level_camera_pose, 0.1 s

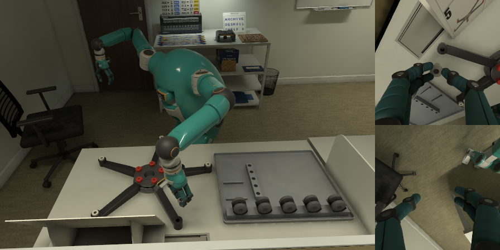R -554 680 1524, -1 100 0, 88 0 -47, 67, tips 0 -43 145, 12 41 147, -12 42 147. L -47 713 590, 11 99 3, -67 6 74, 14, tips 0 16 145, 12 -16 147, -12 -14 145. Base. Camera 872, -2 56 83, 100 3 0
R361670631499600500588500453067t500500500i500500500m500500500 L488678397511599503433506574014t500500500i500500500m500500500 B500500500

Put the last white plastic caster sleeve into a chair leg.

L488679397512599503436506577000t500480491i500518493m500512495
